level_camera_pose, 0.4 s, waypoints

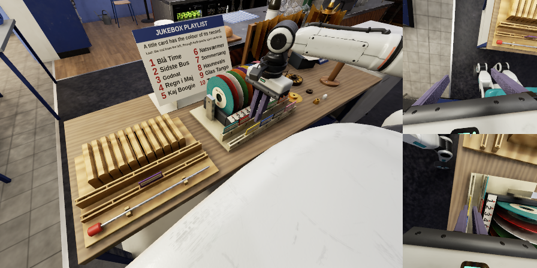R 194 401 439, -1 100 1, -57 -1 82, 14. L -343 237 -109, 0 100 0, 68 0 74, 128. Base. Head -41 49. Camera 1298, 0 75 66, 100 0 0
R548600360499600501443499582014 L414559223500600500568500574128 B500500500 E500500

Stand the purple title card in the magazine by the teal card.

R516596340500600500444500583018 E500499
